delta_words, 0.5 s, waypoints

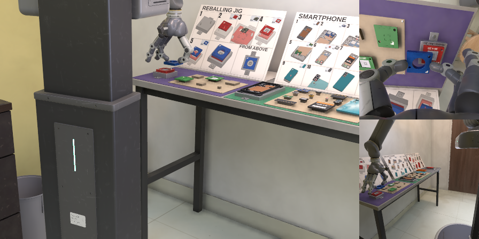R -19 372 1903, 0 100 2, -81 -1 58, 47, tips 0 -37 159, 30 104 171, 0 33 160, -30 104 171. Base. Camera 438, 1 31 95, 100 -2 0

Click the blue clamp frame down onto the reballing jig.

R left 33 down 15 away 17 tipaway 1 close 14t500515494i500495502m500476489r500495503 B500500500
